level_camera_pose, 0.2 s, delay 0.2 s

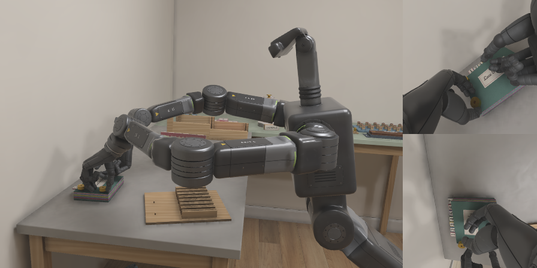R -323 409 1140, -66 32 -68, 22 95 23, 13, tips 15 33 124, 23 61 125, 6 61 125, -10 40 66, -21 39 60. L -299 431 1047, 0 100 0, 99 0 -17, 31, tips 19 -21 125, 24 -67 126, 6 -67 125, -10 -40 66, -22 -39 59. Base. Camera 477, 1 23 97, 100 -4 0
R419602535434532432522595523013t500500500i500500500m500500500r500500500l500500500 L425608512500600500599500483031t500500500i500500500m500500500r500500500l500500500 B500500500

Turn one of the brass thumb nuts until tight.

R419606535434531432522595522020m501515502l500499500 L430608510499600500598501483025t496494500
